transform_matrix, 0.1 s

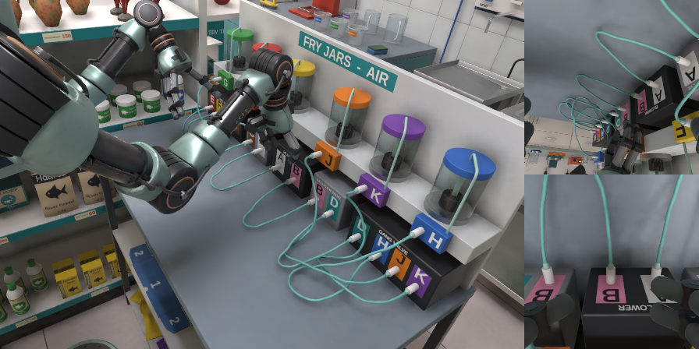R 626 -193 998, 24 -5 -97, 19 98 0, 60, tips 0 -39 138, 12 38 138, -12 38 139. L 558 38 1069, 9 -66 -75, 99 14 0, 126, tips 0 75 146, 12 -74 146, -12 -74 147. Base. Camera -28 -668 1516, 63 51 -59, 67 -74 7
right matrix: -0.952 0.192 0.239 0.626 0.187 0.981 -0.046 -0.193 -0.243 0.001 -0.970 0.998; gripper: 0.060; thumb: 0.000 -0.039 0.138; index: 0.012 0.038 0.138; middle: -0.012 0.038 0.139
left matrix: -0.104 0.991 0.090 0.558 0.740 0.137 -0.658 0.038 -0.665 -0.002 -0.747 1.069; gripper: 0.126; thumb: 0.000 0.075 0.146; index: 0.012 -0.074 0.146; middle: -0.012 -0.074 0.147
base: 0.000 0.000 0.000

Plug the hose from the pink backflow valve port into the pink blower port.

right matrix: -0.933 0.155 0.325 0.597 0.155 0.988 -0.026 -0.196 -0.325 0.026 -0.945 1.032; middle: -0.012 0.038 0.138
left matrix: -0.104 0.990 0.090 0.558 0.740 0.138 -0.658 0.039 -0.664 -0.002 -0.748 1.069; thumb: 0.000 0.076 0.146; index: 0.012 -0.074 0.147
